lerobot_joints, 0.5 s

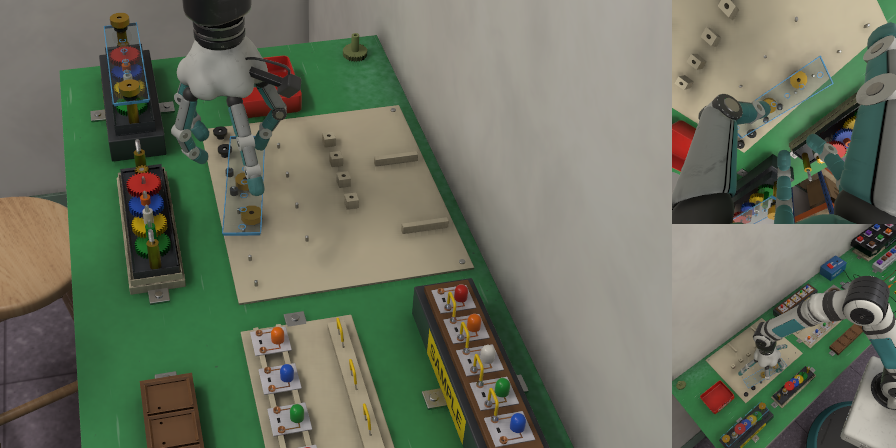R joints -7 25 115 0 39 -144, 530 56 92, 0 0 -100, -88 48 0, 61, tips 0 -39 147, 112 -36 129, 23 31 147, -22 31 146, -113 -36 129. Torso joints 668. Base. Camera 64 -922 904, 41 63 -66, 85 -53 1
{"j1.pos": -6.8, "j2.pos": 25.4, "j3.pos": 115.4, "j4.pos": -0.3, "j5.pos": 39.2, "j6.pos": -144.5, "grip.pos": 39, "thumb_x.pos": 0.0, "thumb_y.pos": -39.2, "thumb_z.pos": 146.6, "index_x.pos": 112.3, "index_y.pos": -36.3, "index_z.pos": 129.3, "middle_x.pos": 22.5, "middle_y.pos": 31.1, "middle_z.pos": 146.6, "ring_x.pos": -22.4, "ring_y.pos": 31.0, "ring_z.pos": 146.4, "little_x.pos": -112.8, "little_y.pos": -36.5, "little_z.pos": 128.7, "t1.pos": 667.9, "forward.pos": 0.0, "left.pos": 0.0, "turn_left.pos": 0.0}

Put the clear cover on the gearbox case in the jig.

{"j1.pos": -6.6, "j2.pos": 30.1, "j3.pos": 112.3, "j4.pos": 0.1, "j5.pos": 37.8, "j6.pos": -143.1, "grip.pos": 41, "thumb_x.pos": 0.0, "thumb_y.pos": -39.9, "thumb_z.pos": 146.6, "index_x.pos": 112.6, "index_y.pos": -36.4, "index_z.pos": 129.1, "middle_x.pos": 23.2, "middle_y.pos": 32.1, "middle_z.pos": 146.5, "ring_x.pos": -23.2, "ring_y.pos": 32.2, "ring_z.pos": 146.3, "little_x.pos": -112.4, "little_y.pos": -36.2, "little_z.pos": 128.6, "t1.pos": 667.9, "forward.pos": -0.1, "left.pos": 0.0, "turn_left.pos": 0.0}
